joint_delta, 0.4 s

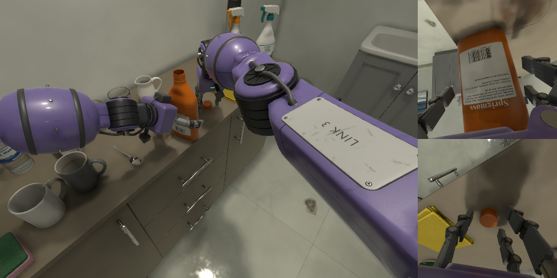R joints 111 17 -97 10 -73 60 -168, 860 -54 817, 31 3 -95, -10 100 0, 58. L joints 94 65 -82 102 -148 23 -123, 722 35 871, 63 -53 -57, 64 77 0, 128. Torso joints 394. Camera 193 -5 1317, 68 -5 -73, -7 -100 0

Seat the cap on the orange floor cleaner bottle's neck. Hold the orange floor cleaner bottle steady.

R497500498501497496502500 L497494502493494500503500
